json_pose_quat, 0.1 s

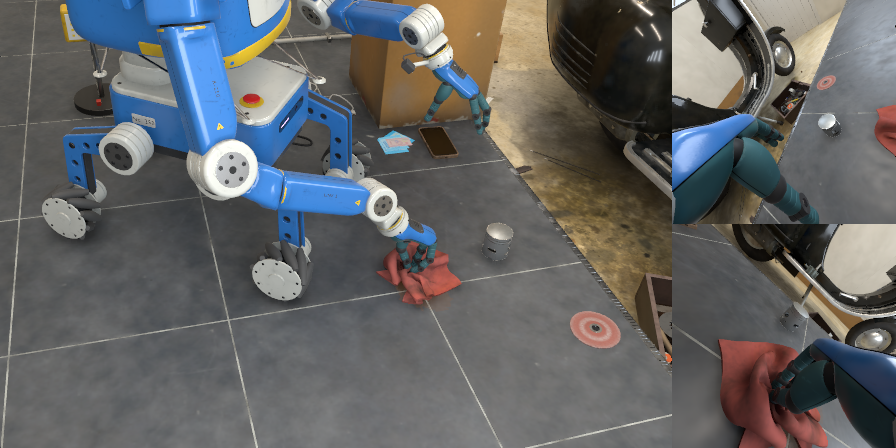R 480 -48 25, 1 0 -100, 88 48 1, 0, tips 16 37 125, 22 51 126, 3 46 124. L 483 200 239, 0 0 -100, -100 0 0, 96, tips 15 12 123, 21 -106 124, 4 -106 125. Base. Camera 646 -1195 1070, -22 74 -64, 94 33 5
{"right": {"position": [0.480, -0.048, 0.025], "rotation": [0.002, 0.511, 0.859, 0.003], "gripper": 0.000, "thumb": [0.016, 0.037, 0.125], "index": [0.022, 0.051, 0.126], "middle": [0.003, 0.046, 0.124]}, "left": {"position": [0.483, 0.200, 0.239], "rotation": [0.001, 0.707, -0.707, 0.000], "gripper": 0.096, "thumb": [0.015, 0.012, 0.123], "index": [0.021, -0.106, 0.124], "middle": [0.004, -0.106, 0.125]}, "base": [0.000, 0.000, 0.000]}

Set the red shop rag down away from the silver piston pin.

{"right": {"position": [0.466, -0.058, 0.021], "rotation": [0.001, 0.511, 0.859, -0.001], "thumb": [0.020, 0.075, 0.104], "index": [0.018, 0.024, 0.112], "middle": [0.005, 0.037, 0.118]}, "left": {"position": [0.483, 0.200, 0.238], "rotation": [0.000, 0.707, -0.707, 0.000]}}
